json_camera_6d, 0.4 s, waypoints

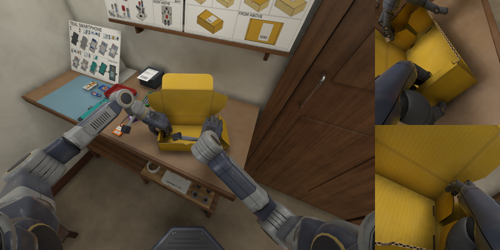R 80 55 662, 6 45 89, 26 -87 42, 96, tips 15 -35 108, 21 128 109, 4 130 109, -12 129 106, -30 124 85. L -118 46 700, 0 58 81, -100 -2 2, 7, tips 16 -39 122, 21 -60 124, 4 -62 124, -13 -61 121, -27 -61 109. Base. Head 0 50. Camera 587, 0 -64 -77
{"right": {"position": [0.080, 0.055, 0.662], "rotation": [-0.965, -0.206, 0.165, 0.258, -0.871, 0.418], "gripper": 0.096, "thumb": [0.015, -0.035, 0.108], "index": [0.021, 0.128, 0.109], "middle": [0.004, 0.130, 0.109], "ring": [-0.012, 0.129, 0.106], "little": [-0.030, 0.124, 0.085]}, "left": {"position": [-0.118, 0.046, 0.700], "rotation": [-0.026, 0.811, -0.584, -1.000, -0.021, 0.016], "gripper": 0.007, "thumb": [0.016, -0.039, 0.122], "index": [0.021, -0.060, 0.124], "middle": [0.004, -0.062, 0.124], "ring": [-0.013, -0.061, 0.121], "little": [-0.027, -0.061, 0.109]}, "base": [0.000, 0.000, 0.000], "head": [-0.001, 0.871]}

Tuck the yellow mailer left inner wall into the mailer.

{"right": {"position": [0.074, 0.061, 0.675], "rotation": [-0.938, -0.268, 0.219, 0.335, -0.863, 0.378], "gripper": 0.096, "thumb": [0.015, -0.034, 0.108], "index": [0.021, 0.128, 0.109], "middle": [0.004, 0.117, 0.115], "ring": [-0.013, 0.129, 0.106], "little": [-0.030, 0.123, 0.086]}, "left": {"position": [-0.118, 0.047, 0.702], "rotation": [-0.024, 0.810, -0.586, -1.000, -0.021, 0.013], "gripper": 0.000, "thumb": [0.017, -0.043, 0.121], "index": [0.021, -0.059, 0.124], "middle": [0.004, -0.062, 0.124], "ring": [-0.012, -0.061, 0.121], "little": [-0.027, -0.061, 0.109]}, "base": [0.000, 0.000, 0.000], "head": [-0.002, 0.871]}
